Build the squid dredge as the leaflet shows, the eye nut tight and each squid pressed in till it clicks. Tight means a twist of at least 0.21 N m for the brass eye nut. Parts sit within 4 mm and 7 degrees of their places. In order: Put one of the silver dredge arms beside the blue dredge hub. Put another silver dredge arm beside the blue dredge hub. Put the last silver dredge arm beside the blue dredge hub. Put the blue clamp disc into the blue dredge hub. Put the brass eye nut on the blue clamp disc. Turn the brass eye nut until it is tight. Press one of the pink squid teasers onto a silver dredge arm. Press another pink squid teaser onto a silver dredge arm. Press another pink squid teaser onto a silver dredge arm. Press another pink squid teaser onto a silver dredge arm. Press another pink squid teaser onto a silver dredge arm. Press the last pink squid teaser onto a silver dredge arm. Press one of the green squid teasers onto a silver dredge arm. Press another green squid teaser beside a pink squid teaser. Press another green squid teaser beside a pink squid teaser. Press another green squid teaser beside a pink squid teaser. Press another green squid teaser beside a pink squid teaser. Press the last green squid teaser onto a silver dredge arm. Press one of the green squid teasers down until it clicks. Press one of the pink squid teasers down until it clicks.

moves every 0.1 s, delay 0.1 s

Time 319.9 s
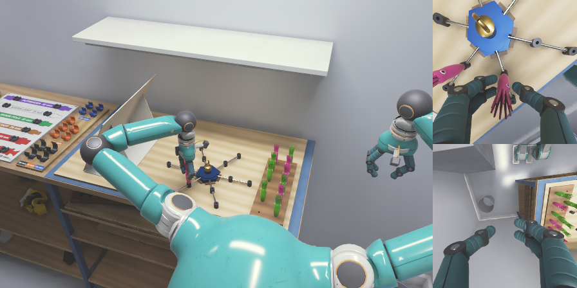C538 R616664429506599514408500539031t500475645i512524647m488523647e650647370 L474725496499600501535502406026t500522644i512479646m488479646e409670460

L500475500t500508501
L500463500
L504457501
L521464508502501499500
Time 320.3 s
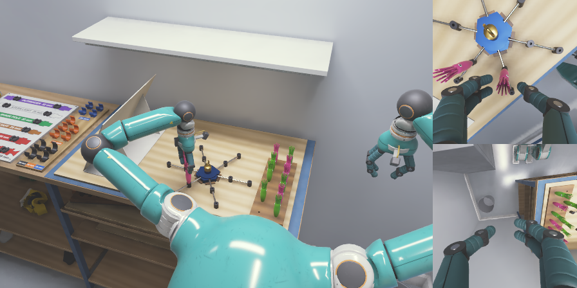C538 R616664429506599514408500539031t500475645i512524647m488523647e650647370 L475712496499600502535502406042t500530645i512471646m488471646e410669460

L539478515504502498500
L551490520505502498500e539503540
L556497522505502498500e544504539
L557501522506502498500e546503534
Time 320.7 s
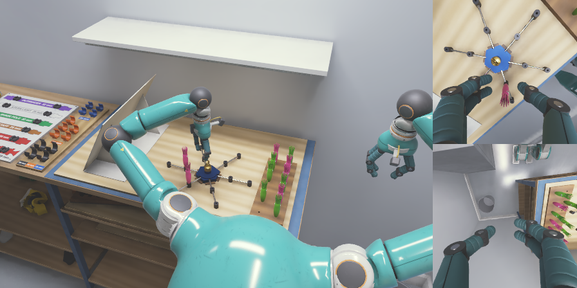C538 R616664429506599514408500539031t500475645i512524647m488523647e650647370 L492703503502600507532506406042t500530645i512471646m488471646e422670474

L557503522506502498500
L557502522506502498500
L556502522506503498500
L557502522506503497500
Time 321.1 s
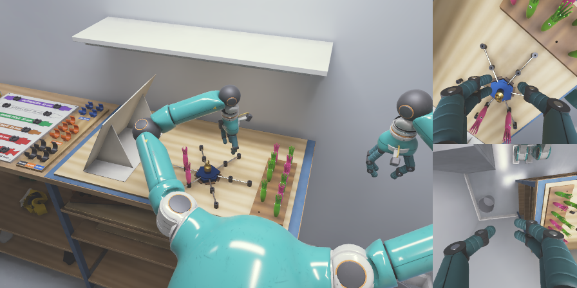C538 R616664429506599514408500539031t500475645i512524647m488523647e650647370 L517704513504599515530513405043t500530645i512471646m488471646e443671488

L557503522506502497500
L557505520505502498500
L555506518505503499500
L550508515503503500500
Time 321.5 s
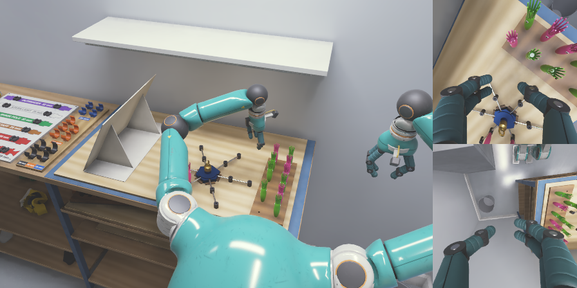C538 R616664429506599514408500539031t500475645i512524647m488523647e650647370 L542705522508597522527519405043t500530645i512471646m488471646e466673494

L543510511500503500500
L532511506498504501500
L521511503497504502500
L510506501498502501500
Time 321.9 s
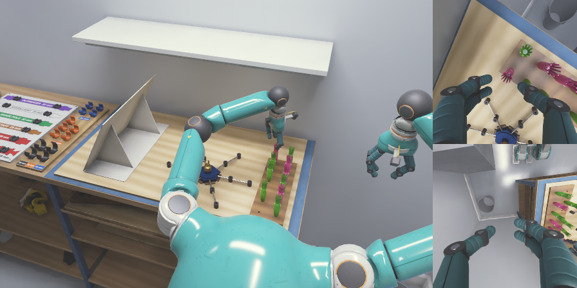C538 R616664429506599514408500539031t500475645i512524647m488523647e650647370 L559710526507598520521518404043t500530645i512471646m488471646e485674493

hold
L499500500
L499500500500500500500
hold
